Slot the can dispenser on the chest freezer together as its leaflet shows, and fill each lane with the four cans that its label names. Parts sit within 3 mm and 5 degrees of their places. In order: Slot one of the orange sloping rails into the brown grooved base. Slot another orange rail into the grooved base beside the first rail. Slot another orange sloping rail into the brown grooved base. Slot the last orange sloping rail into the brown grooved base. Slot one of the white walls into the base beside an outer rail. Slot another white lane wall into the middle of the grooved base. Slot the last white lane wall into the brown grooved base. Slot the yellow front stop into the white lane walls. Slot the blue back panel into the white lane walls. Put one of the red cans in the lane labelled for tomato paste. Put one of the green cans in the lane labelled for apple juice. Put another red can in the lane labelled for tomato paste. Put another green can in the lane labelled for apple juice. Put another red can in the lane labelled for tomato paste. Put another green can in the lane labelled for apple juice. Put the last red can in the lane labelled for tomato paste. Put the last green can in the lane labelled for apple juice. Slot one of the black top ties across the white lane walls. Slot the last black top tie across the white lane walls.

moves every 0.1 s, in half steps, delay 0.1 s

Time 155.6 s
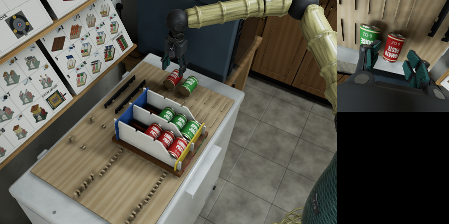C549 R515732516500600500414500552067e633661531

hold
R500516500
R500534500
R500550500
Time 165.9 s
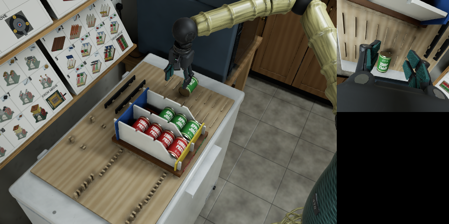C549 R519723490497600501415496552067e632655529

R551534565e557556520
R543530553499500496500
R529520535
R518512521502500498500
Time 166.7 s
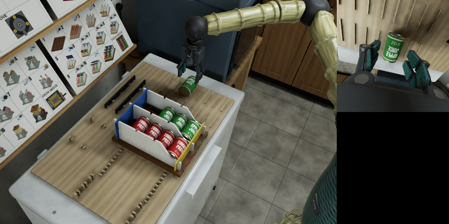C549 R531732506500600500414500552068e648670534

R500516500
R500536500
R500550502
R498554502
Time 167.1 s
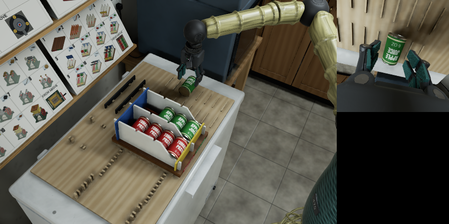C549 R531737506500600500414500552068e648671534

R500546500
R500532498
R500518498
R502508498
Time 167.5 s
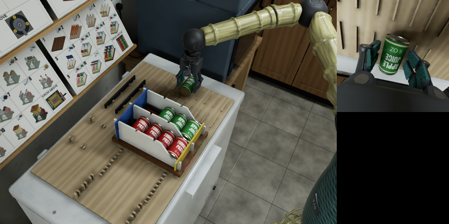C549 R531746506500600500414500552068e647672534

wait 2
R500498498500500500460
R500498498500500500460
R500500500500500500460
hold
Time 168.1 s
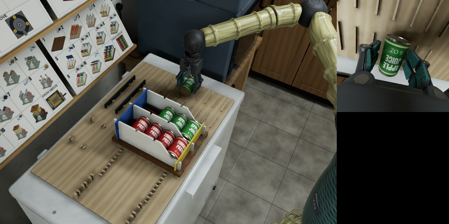C549 R531747506500600500414500552068e647672534

R500498498500500500460
R500498498500500500490
R500498498500500500490
R500498498500500500490
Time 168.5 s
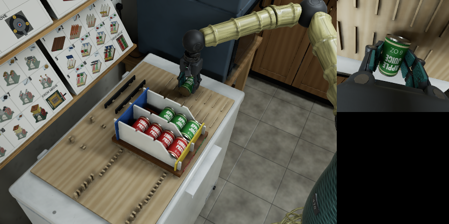C549 R531747506500600500414500552053e647672534

hold
hold
hold
hold
hold
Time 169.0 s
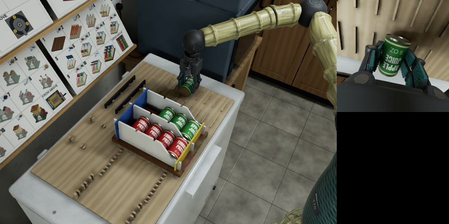C549 R531747506500600500414500552053e647672534

hold
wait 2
R502476498
R499456496
R496442491
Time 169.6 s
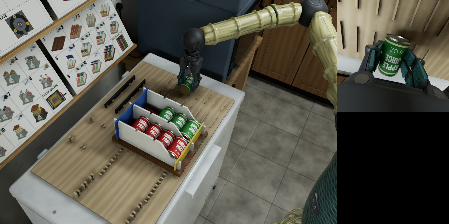C549 R531744506500600500414500552053e647672534

R486436482502500502500e489480496
R470434463503500504500e470468492
R456438443503500504500
R448440433503500506500
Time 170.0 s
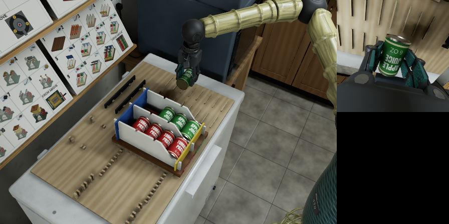C549 R527731501498600501414498552053e644667533

R446438429503500506500
R446438429503500506500
R444440431503500507500
R444450429502500508500e441450469
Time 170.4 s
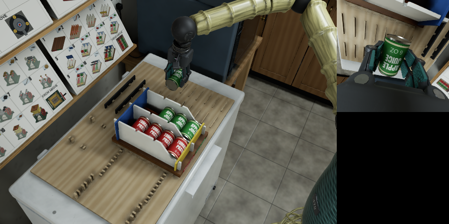C549 R515718486495600504415494552053e631652528

R443458425502500508500e436454465
R438474422503500507500e431454460
R438490420503500507500e426458455
R444500429503500506500e433470460
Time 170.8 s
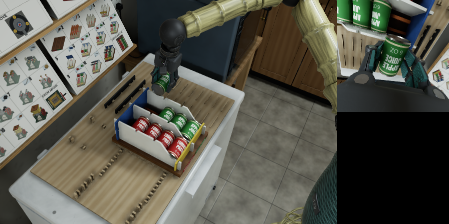C549 R502711470490599506415488552053e617641520

R456504443503500506500
R470508463
R484512479
R494508491498500502500
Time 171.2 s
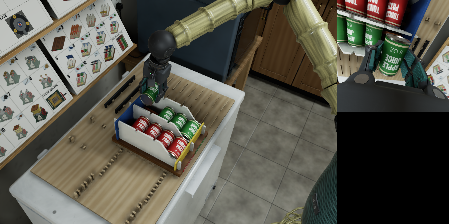C549 R493713459487599508416485552053e604636512

hold
hold
hold
R498504500
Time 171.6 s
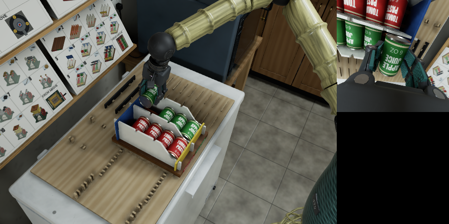C549 R493714458487599507416485552053e604636512

R498512502
R498518500
R498520500
R500528500
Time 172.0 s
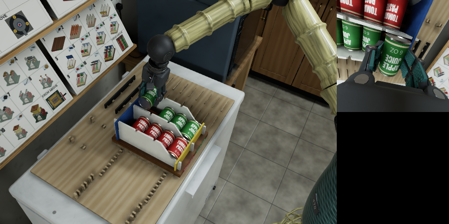C549 R492717459487599507416485552053e603636512

R500536500e491518504
R498542500
R496544501
R498542498
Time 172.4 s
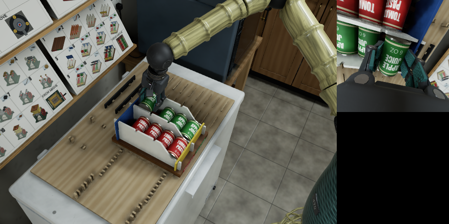C549 R492725459487599507416485552053e601639512

R498536498
R500530498
R500526500
R500518500e496512503
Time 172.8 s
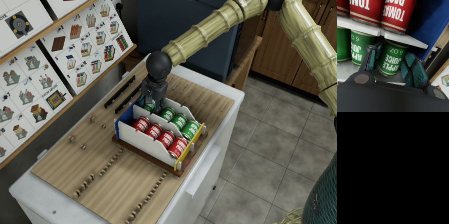C549 R491733459487599508416485552053e599642512

R500510498
R500504498500498500500
R500502500
hold
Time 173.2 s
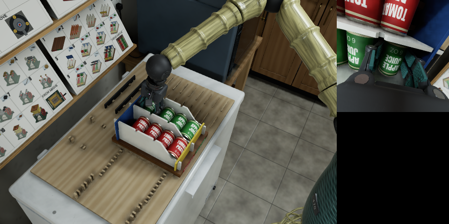C549 R491736459487599507415485551053e598643512

hold
R502498498
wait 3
R500500498500500500510
R500500498500500500504
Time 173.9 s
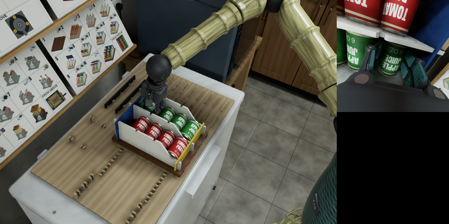C549 R491736459487599507415485551053e598643512

hold
hold
hold
hold
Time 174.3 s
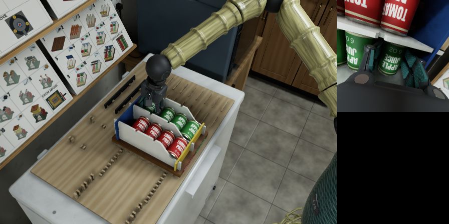C549 R491736459487599507415485551057e598643512

hold
R502486500
R504468499
R504452497
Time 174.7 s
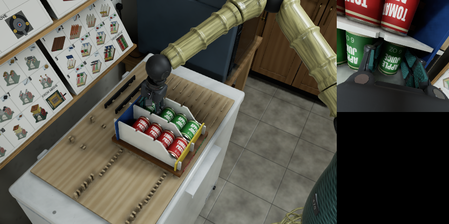C549 R491735459487599507415485551057e598643512

R505446495e513488502
R503438495
R504436497
R504440497
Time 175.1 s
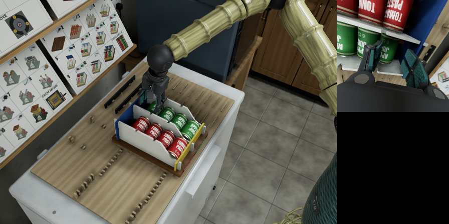C549 R492724459486599507415485551057e601640512

R504454497
R502476498
R500494500
hold
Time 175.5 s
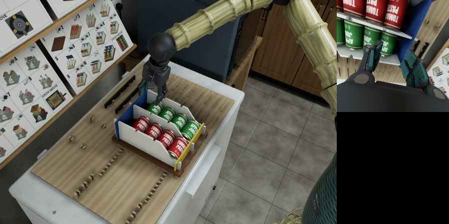C549 R493714458486599507415485551057e604636512

hold
R491496518500500498463e499510504
R481496540499500496500e497516507
R472502567497500494500
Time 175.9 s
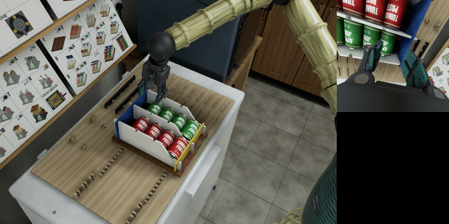C549 R492714460487599507415485551057e603636512

R463502584495500493500
R461500591496500491500
R460504589496500491500e482520499
R465512580497500493500e478524500
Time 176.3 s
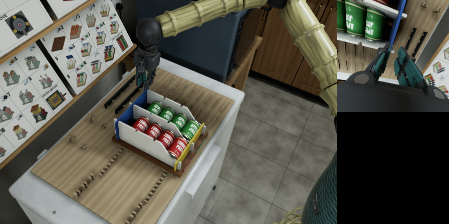C549 R486714475492600504415491551020e601640513

R471524571499502494500e477524498
R474546556499500496500
R480570545499500496500
R484572536500500498500
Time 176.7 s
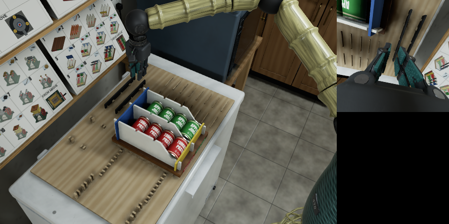C549 R478720493498600501414498552020e596646512

R489560529
R493540518500500500500e488522502
R496526509e490518502
R498512502
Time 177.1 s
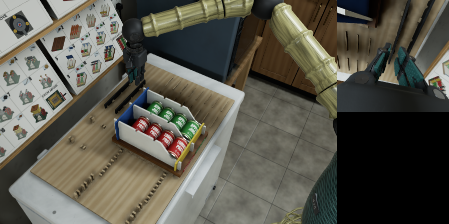C549 R475733500500600500414500552020e592651512

hold
hold
R500498498
R497502496
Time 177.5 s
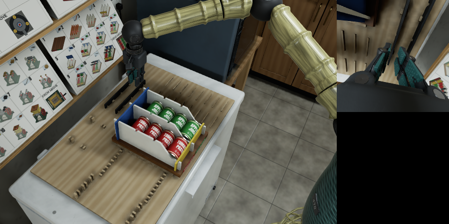C549 R475735501500600500414500552020e592652512

R491512485
R484524470
R476540462
R474550460
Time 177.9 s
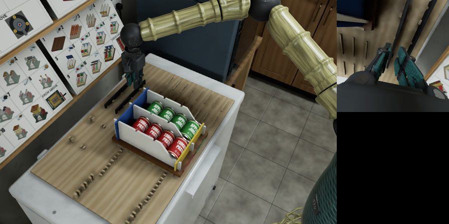C549 R473738498500600500414500552020e589653511

R483550475e473520489
R494538489e487520498
R502524498
R502508498
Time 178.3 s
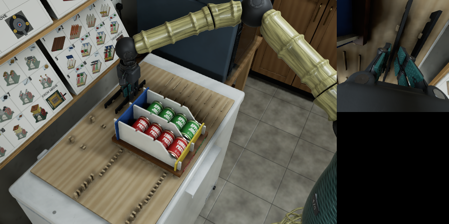C549 R469747492500600500415500552020e583656508

R502502498
hold
R500500500500500500480
hold
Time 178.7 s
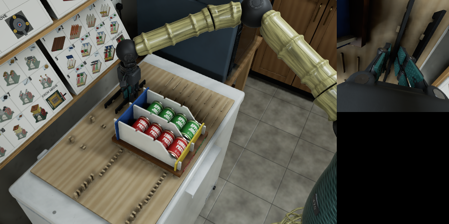C549 R469750492500600500414500552020e583657508

hold
hold
hold
hold
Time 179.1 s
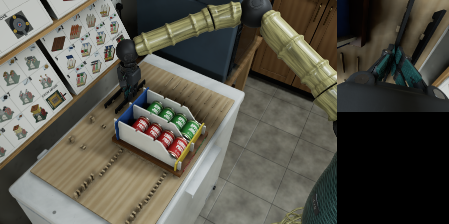C549 R469750492500600500415500552005e583657508

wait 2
R500478500
R502456500
R503438495
R506430489e515476501
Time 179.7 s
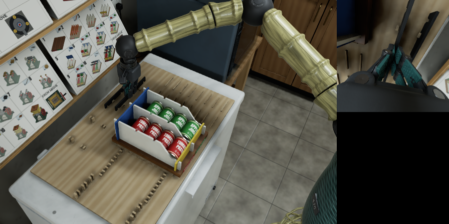C549 R469744492500600500414500552005e584655508

R515422475e521470502
R525414461e527462503
R533408451e527458501
R536412444e529460501
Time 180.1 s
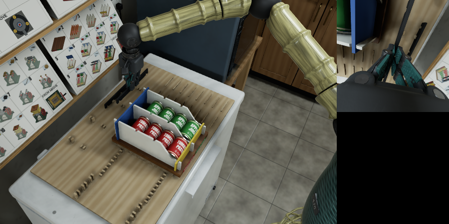C549 R473727486499600500414499552005e589648509

R543432437
R549454427
R555478418
R560492411498500498500e521486504
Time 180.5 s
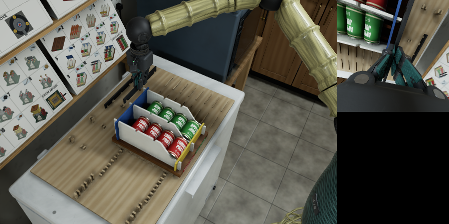C549 R483714472499600501414499552005e596640509

R562498409e519488504
R560500409e515486501
R562500409e510486498
R560500411498500498500e507486497
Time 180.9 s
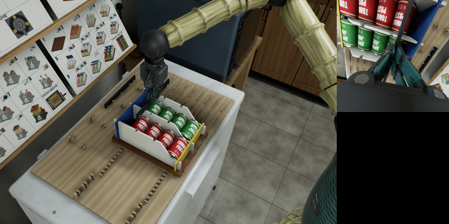C549 R496713453499600500414499552005e600636510

R554502420e503486493
R544506432e498488492
R530514454
R517516474
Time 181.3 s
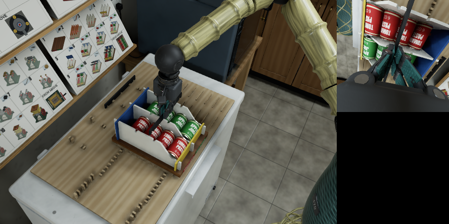C549 R507714437499600500414500552005e601633509

R508512488
hold
hold
hold
R500506498500500502500
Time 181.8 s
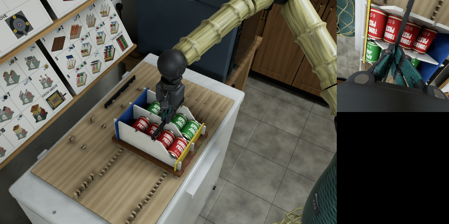C549 R508716435500600499414500552005e600633508

R500512498
R502514500500500502500
R502512500
R500512498
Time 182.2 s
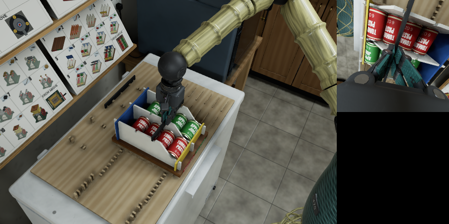C549 R508718435499600499414499552005e600633508

R500512498
R500514498
R502514500
R502514500
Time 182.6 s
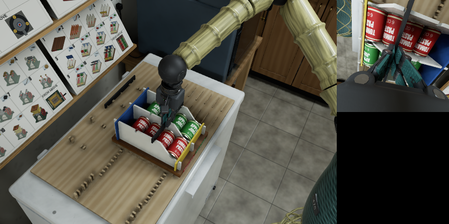C549 R508721435498600499414499552005e600634508

R500514498
R500512498
R500510498e494508501
Re496508503
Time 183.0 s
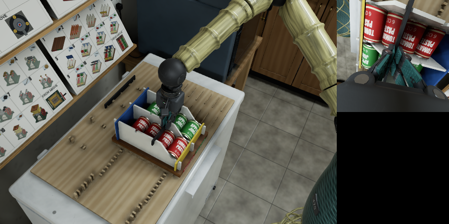C549 R508725435499600499414499552005e599635508

hold
hold
R500502500500500500514
hold
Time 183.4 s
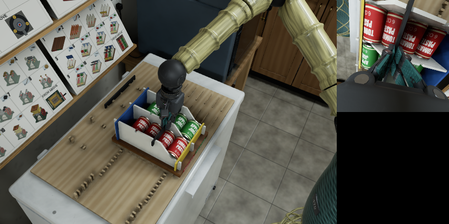C549 R508725435499600500414499552005e598635508

hold
hold
hold
hold
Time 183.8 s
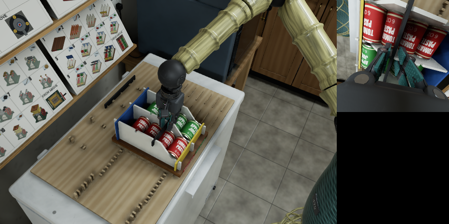C549 R508725435499600500414499552020e598635508

R500480498
R500458500
R499444504
R492446512e515490503
